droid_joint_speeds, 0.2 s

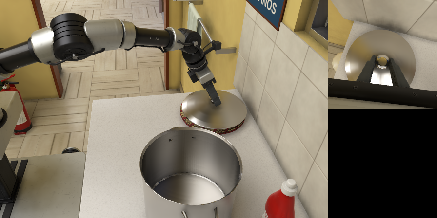R joints 10 66 41 53 -49 47 -158, 800 95 75, 43 5 -90, 12 -99 0, 40. Torso joints 262. Camera 512 -762 723, 9 78 -62, 99 -12 -1

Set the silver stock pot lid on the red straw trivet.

[0.01, 0.01, 0.01, -0.01, 0.01, -0.01, 0.00, 0.56, -0.001]
